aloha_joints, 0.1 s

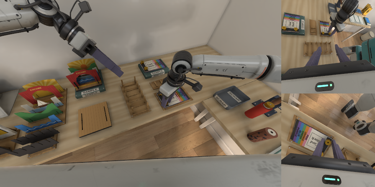R joints 84 39 -97 108 -98 81 30, 423 -154 30, 0 0 -100, -64 77 0, 34. L joints 106 44 -105 90 -40 66 -29, 469 76 222, -15 -65 -74, -86 -29 42, 60. Torso joints 344. Base. Head -2 54. Camera 143 -3 504, 59 -2 -81, -4 -100 0
[1.856, 0.761, -1.840, 1.574, -0.693, 1.154, -0.501, 0.47, 1.460, 0.689, -1.695, 1.882, -1.714, 1.414, 0.516, 0.27, 0.344, 0.000, 0.000, 0.000, -0.042, 0.939]

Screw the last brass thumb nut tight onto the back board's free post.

[1.859, 0.761, -1.839, 1.573, -0.692, 1.157, -0.499, 0.47, 1.494, 0.685, -1.730, 1.883, -1.695, 1.392, 0.049, 0.27, 0.343, 0.000, 0.000, 0.000, -0.043, 0.939]
